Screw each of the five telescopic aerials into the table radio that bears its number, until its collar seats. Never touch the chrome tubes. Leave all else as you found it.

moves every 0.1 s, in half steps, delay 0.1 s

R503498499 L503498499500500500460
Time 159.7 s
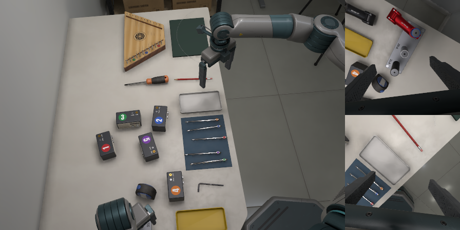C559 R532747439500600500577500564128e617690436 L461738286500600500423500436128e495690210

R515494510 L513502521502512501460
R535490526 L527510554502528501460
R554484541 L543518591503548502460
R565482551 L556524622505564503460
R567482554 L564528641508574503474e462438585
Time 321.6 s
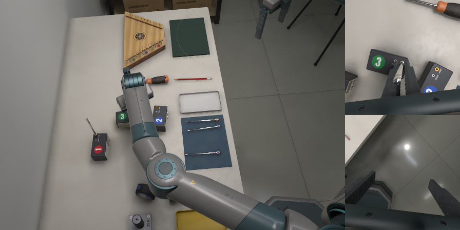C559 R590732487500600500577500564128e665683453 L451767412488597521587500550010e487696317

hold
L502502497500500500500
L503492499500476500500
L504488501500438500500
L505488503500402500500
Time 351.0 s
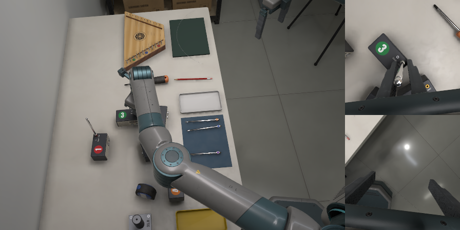C559 R590732487500600500577500564128e666683453 L452768413480597509541500591023e492695326

L504496501501398503500
L503498499501412503500
L501498498499430502500
L502498497500456500500
hold
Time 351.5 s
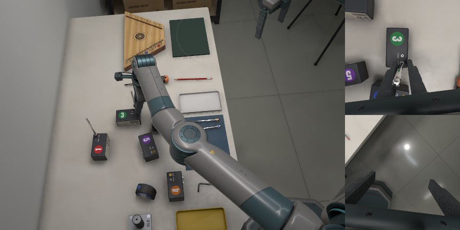C559 R590732487500600500577500564128e666683453 L451767415478597493471500596023e504696342

hold
L503498492499498502477
hold
hold
L503498495
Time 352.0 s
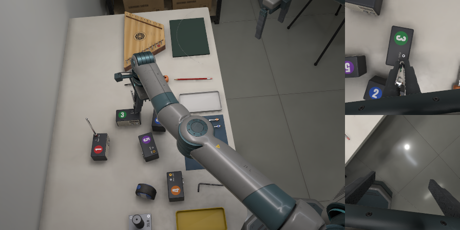C559 R590732487500600500577500564128e666683453 L451767415479597491462500592009e508697346

L503500495502512501500
L504504493502538501500
Re491500499 L503508492503568499500e439492433
L502508489501598498500
L502508489499620497500
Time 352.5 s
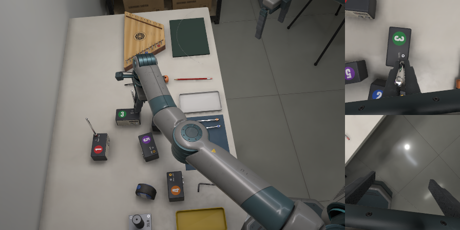C559 R590732487500600500577500564128e666683453 L451767414476597496484500599009e499695336

L502508489499632497500
L502508489499636497500e453510430
Re490510501 L501508491498634499500
L501506491498624499500
L501506491498588499500
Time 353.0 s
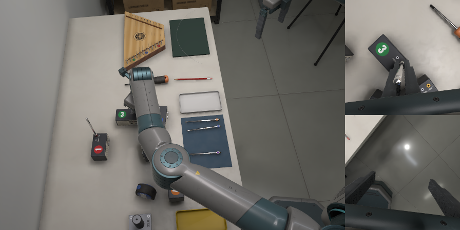C559 R590732487500600500577500564128e666683453 L451767414483597517568500573009e489695320

hold
hold
hold
hold
hold
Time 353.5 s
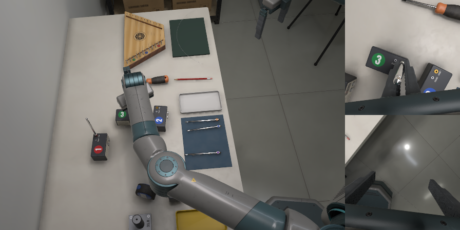C559 R590732487500600500577500564128e666684453 L451767413488597521587500550009e488696318

L502506494498500499513
hold
L502506494
hold
L504494498500480500500
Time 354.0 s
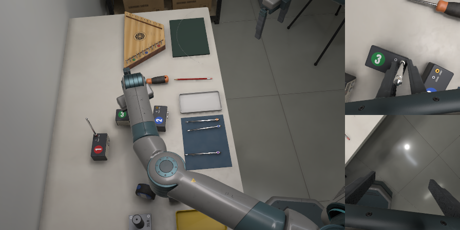C559 R589732487500600500577500564128e665684453 L451768413489597520587500550022e488697318

L503490499500444500500
Re491500499 L504490501500408500500e524486543
L505492503500386500500e533488563
L505494503499376502500e545494576
L503494502499372502500
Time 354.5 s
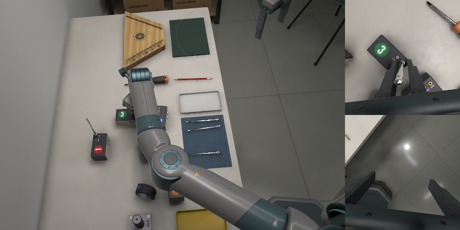C559 R590732487500600500577500564128e666683453 L451767413481597512552500586022e490695322

L503498502499380502500
L502498501499394502500
L503498499500410500500
L501498498499426502500
L502498497499450502500
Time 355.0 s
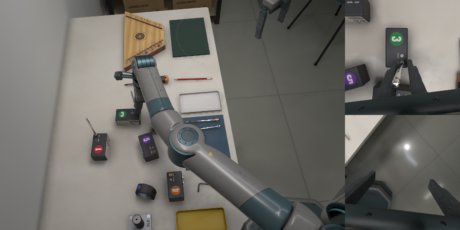C559 R590732487500600500577500564128e666683453 L451767415478597494472500596022e504696342

hold
L504498493
L503498492502498501478
L503498492
hold
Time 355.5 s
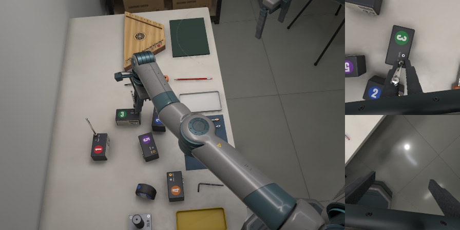C559 R590732487500600500577500564128e666683453 L451767415479597491462500592009e508697346

hold
L503500495500508500500
L503502492500532500500e471496471
L504506491500560500500e445492442
L502508489500592500500e432490418
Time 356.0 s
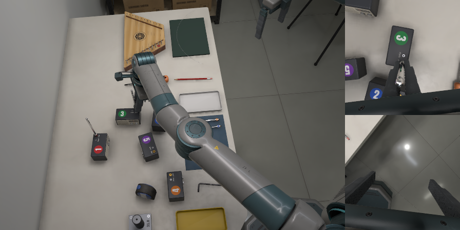C559 R590732487500600500577500564128e666683453 L451767415477597494475500597009e503696341

L503506488501616498500e430494410
L502506489499632497500e441500412
L501506488498636499500
L499506490498634499500
L499506490498626499500
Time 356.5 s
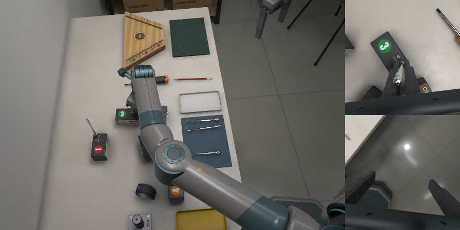C559 R590732487500600500577500564128e666683453 L451767414480597513551500586010e492694325

L499506490498594499500
L501506491498556499500
hold
L502506494
hold
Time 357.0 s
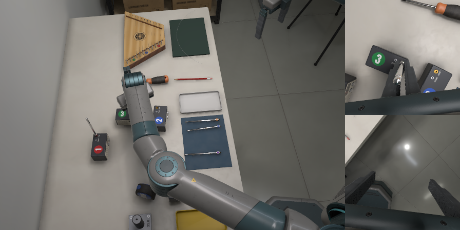C559 R590732487500600500577500564128e666683453 L451767413488597521587500550010e488696318

hold
hold
L502506494498498499513
hold
hold
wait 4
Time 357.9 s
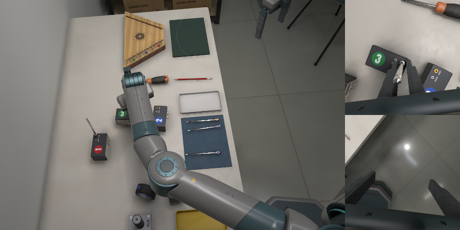C559 R589732487500600500577500564128e666683453 L451768413489597520587500550023e488697318

hold
L504494498500486500500
Re490502501 L503490499500450500500e512488525
L504490501500414500500e521482538
L505492503499390502500
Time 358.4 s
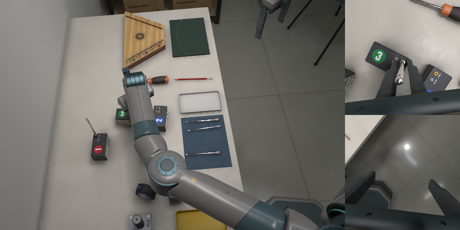C559 R589732487500600500577500564128e666683453 L451768413486597518578499562023e488696319

L505494503499380502500
L502494504499376502500
L503496502500380500500
L503498499499390502500
L503498499499400502500
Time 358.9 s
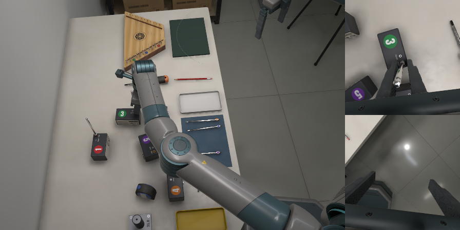C559 R590732487500600500577500564128e665684453 L451767414478597500499500600023e498695335

L503498499499424502500
L504498498
hold
L503498492502494501477
hold
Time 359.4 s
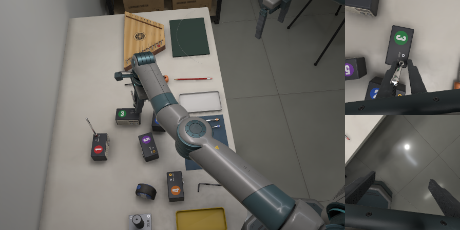C559 R590732487500600500577500564128e666684453 L452767415479597492466500594011e507697344

hold
hold
hold
L503502495499518502500
L502506494499548502500e467494466
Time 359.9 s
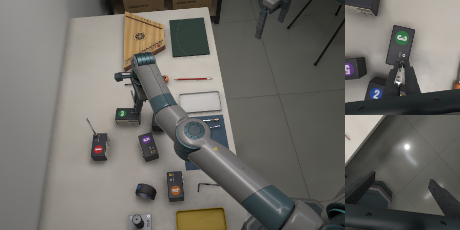C559 R590732487500600500577500564128e666684453 L451767415478597493466500594010e506697344

L503508492500580500500
L502508489501606498500
L501508488501622498500
Re491504499 L499508490499630497500e449506425
L499508490498630499500e463508440
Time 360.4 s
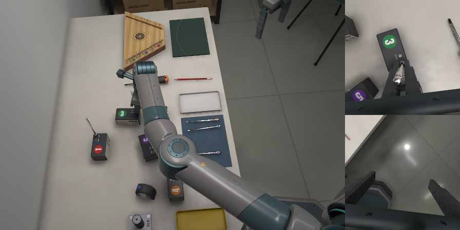C559 R590732487500600500577500564128e666683453 L451767414478597509537499593010e492694326

L499508490498628499500
L498508492498608499500
L500508493498570499500
hold
hold
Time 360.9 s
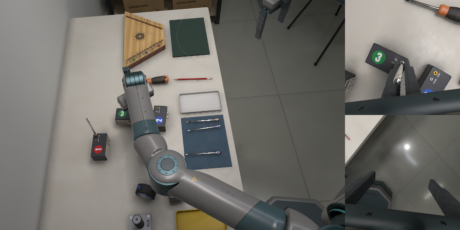C559 R590732487500600500577500564128e666683453 L451767413488597521586499552010e488696319

hold
hold
L502508494498502499513
hold
hold
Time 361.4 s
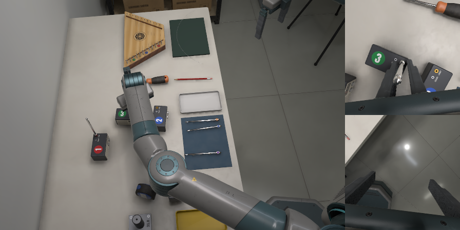C559 R589732487500600500577500564128e666683453 L451769413489597520587500550023e488696319

hold
L504496498500496500500
L503492499500464500500
L504490501500426500500
Re491504499 L503490502499396502500e527486547
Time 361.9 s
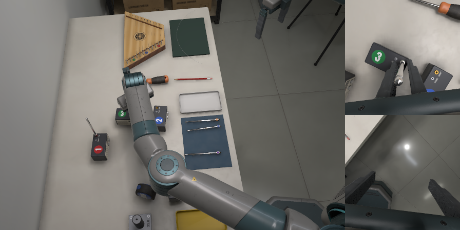C559 R590732487500600500577500564128e666683453 L451768413487597519581499558023e488696319

L505492503499382502500e539488564
L503494502499378502500e549494578
L503496502501378503500
L502498501499386502500
L502498501499396502500
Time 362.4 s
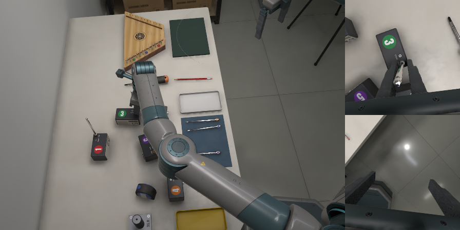C559 R590732487500600500577500564128e666683453 L451767414477597501505500600023e497694333

L503498499500414500500
L504496498501444503500
L503496495501470503500
hold
L502500494500498500477
